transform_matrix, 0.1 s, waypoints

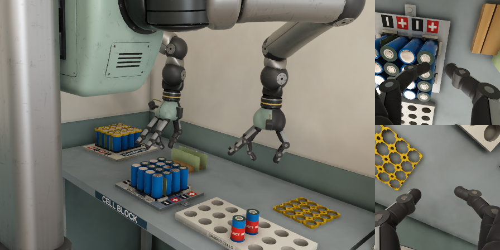R 539 -173 152, -1 0 -100, -56 83 1, 47, tips 0 -33 145, 23 101 131, 0 32 147, -23 100 132. L 457 152 127, -9 0 -100, 99 -5 -9, 20, tips 0 20 145, 23 -103 129, 0 -18 146, -23 -100 131. Base. Camera -434 -713 511, 73 64 -25, 67 -74 5
right matrix: -0.830 -0.558 -0.006 0.539 -0.558 0.830 0.004 -0.173 0.003 0.007 -1.000 0.152; gripper: 0.047; thumb: 0.000 -0.033 0.145; index: 0.023 0.101 0.131; middle: 0.000 0.032 0.147; ring: -0.023 0.100 0.132
left matrix: 0.051 0.995 -0.087 0.457 0.999 -0.051 0.002 0.152 -0.003 -0.087 -0.996 0.127; gripper: 0.020; thumb: 0.000 0.020 0.145; index: 0.023 -0.103 0.129; middle: 0.000 -0.018 0.146; ring: -0.023 -0.100 0.131
base: 0.000 0.000 0.000

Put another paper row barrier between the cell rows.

right matrix: -0.830 -0.557 -0.006 0.538 -0.557 0.830 0.004 -0.174 0.003 0.007 -1.000 0.152; index: 0.023 0.103 0.129; middle: 0.000 0.032 0.146; ring: -0.023 0.103 0.128
left matrix: 0.066 0.995 -0.078 0.526 0.998 -0.065 0.013 0.181 0.008 -0.078 -0.997 0.122; thumb: 0.000 0.020 0.144; index: 0.023 -0.102 0.130; middle: 0.000 -0.017 0.146; ring: -0.023 -0.104 0.128
